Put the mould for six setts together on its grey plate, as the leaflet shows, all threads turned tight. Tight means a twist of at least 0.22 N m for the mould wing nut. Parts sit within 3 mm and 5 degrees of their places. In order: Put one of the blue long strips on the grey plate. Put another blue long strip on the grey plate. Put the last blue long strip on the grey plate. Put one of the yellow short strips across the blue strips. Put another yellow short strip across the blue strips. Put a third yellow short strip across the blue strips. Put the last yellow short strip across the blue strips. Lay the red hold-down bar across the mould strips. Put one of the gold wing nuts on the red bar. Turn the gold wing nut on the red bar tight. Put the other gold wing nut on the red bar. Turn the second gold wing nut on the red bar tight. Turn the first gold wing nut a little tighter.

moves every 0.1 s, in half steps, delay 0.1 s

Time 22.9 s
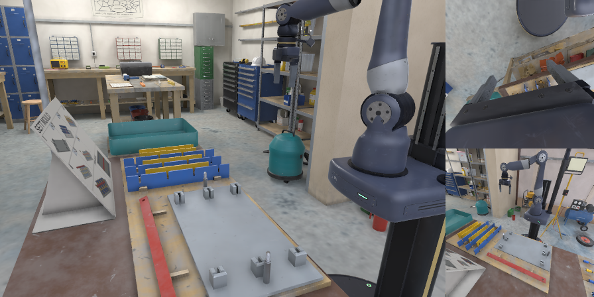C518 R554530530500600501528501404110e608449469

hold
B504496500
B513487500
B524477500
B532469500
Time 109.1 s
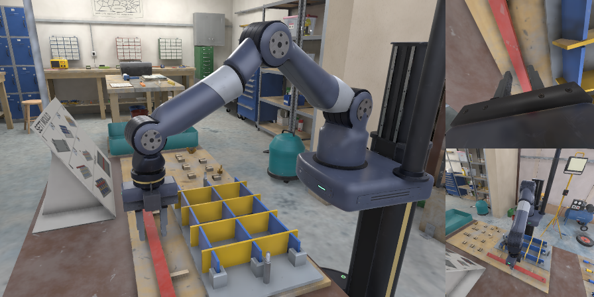C518 R461599393499600500594501535036e524497432

R496516500
R490504497
R488498496
R489496498
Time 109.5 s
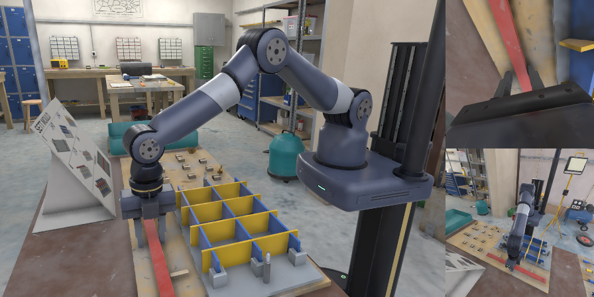C518 R459602392500600500594501535036e522501431

R499498503
R508498505
R511498506
R508496503
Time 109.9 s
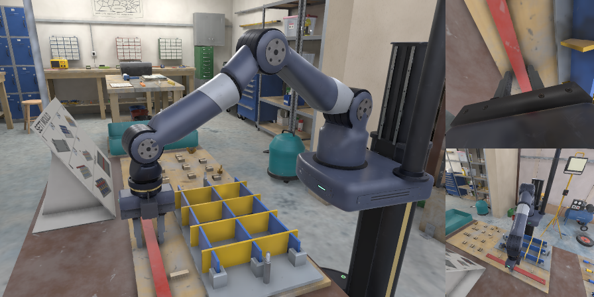C518 R460602393499600500594501535036e522500431

hold
hold
R501498502500500500464
hold
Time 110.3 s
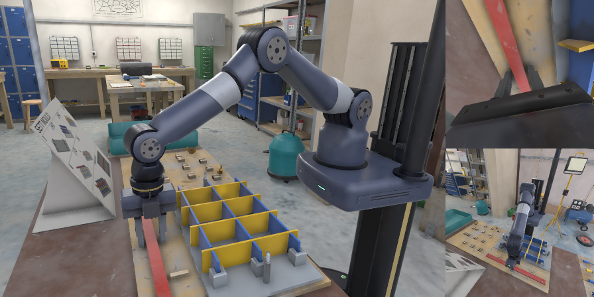C518 R460602393499600500594501535036e522499431

hold
hold
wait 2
R501478502
R501454502
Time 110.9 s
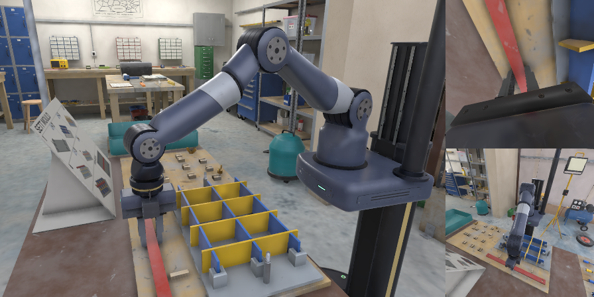C518 R460602393500600500594500535024e522499431

R501420502
R508398503
R528402511
R553420521
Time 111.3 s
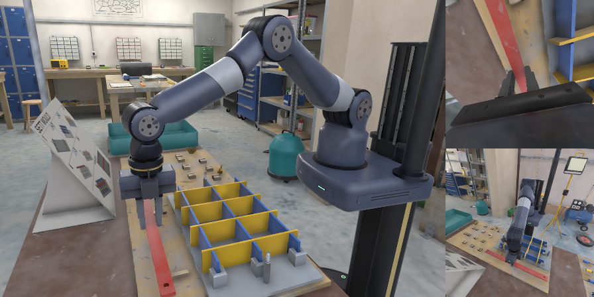C518 R461585393499600500594501535024e528488434

R579454528
R596480532
R602496536
R600496537
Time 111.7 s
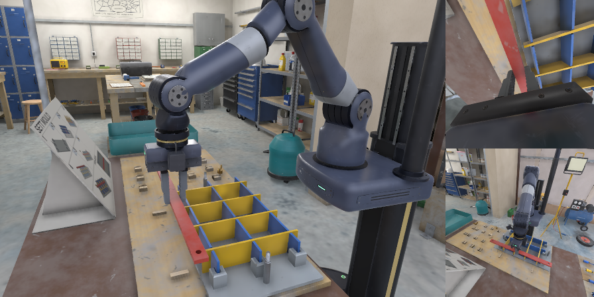C518 R476578398499600500594501535024e538476438

R599496535
R594498533
R572508526
R546514519
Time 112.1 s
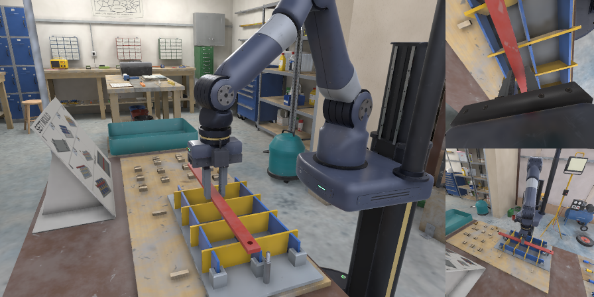C518 R497578405499600499594501535024e550465443

R521510509
R508500503
hold
hold
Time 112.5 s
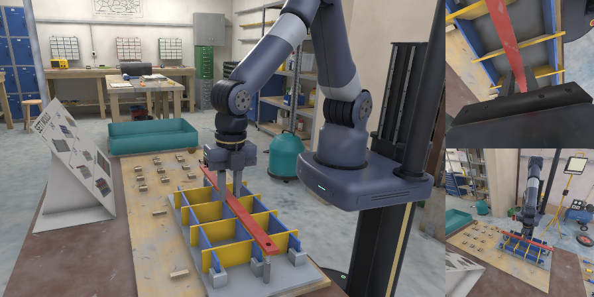C518 R503581407499600500594501535024e552463444

hold
R501500502
R501504502
R501506502501500497500
R501506502
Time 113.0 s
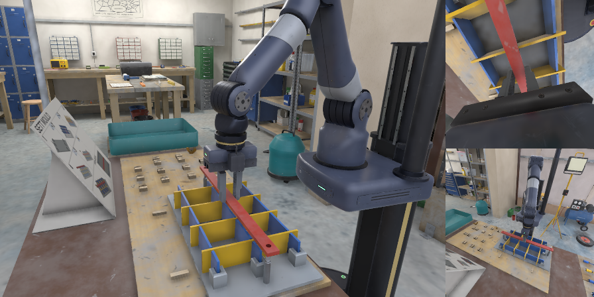C518 R503582407499600500594501535024e552464443

R501508502500500500500
R501506502
R501506502
R501506504
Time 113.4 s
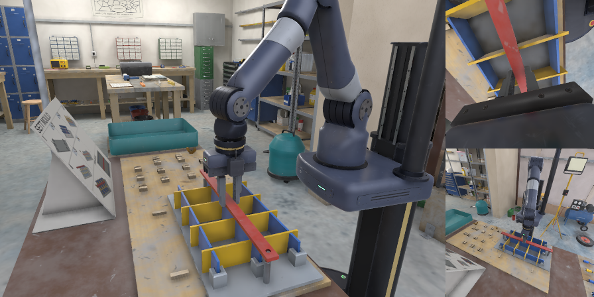C518 R503585407500600500594500535024e550465442

R501506504
R501506502
R501504502
R501500502
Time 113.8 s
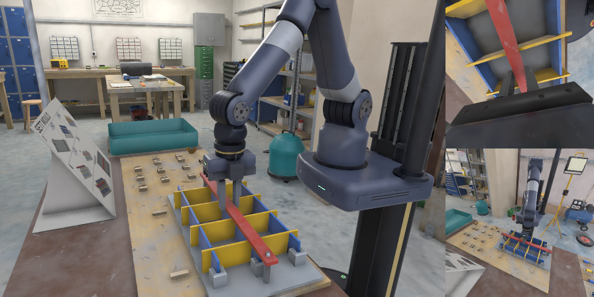C518 R503587407500600500594500535024e549466441

hold
hold
R501496502
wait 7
R501498502500500500514
hold
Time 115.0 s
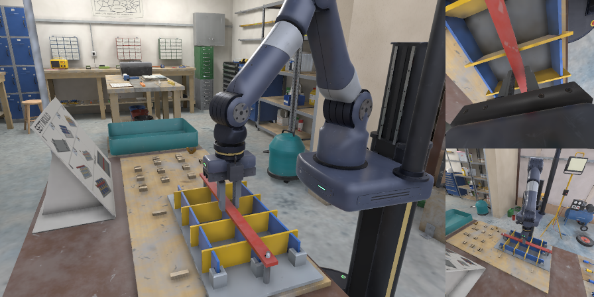C518 R503587407500600500594500535024e549466441

hold
hold
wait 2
R501478504
R500460511500504500492
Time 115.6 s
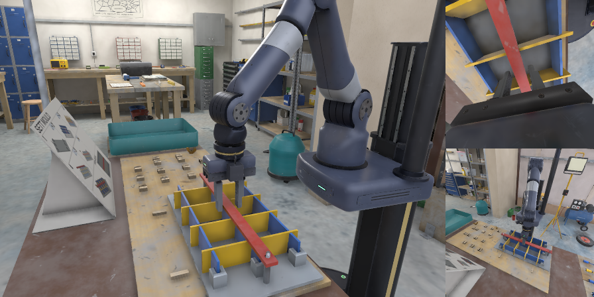C518 R503587407500600500594500535038e549466441

R492462535500516500500
R485476561500528500500
R482488577500536500500
R479494581500538500500
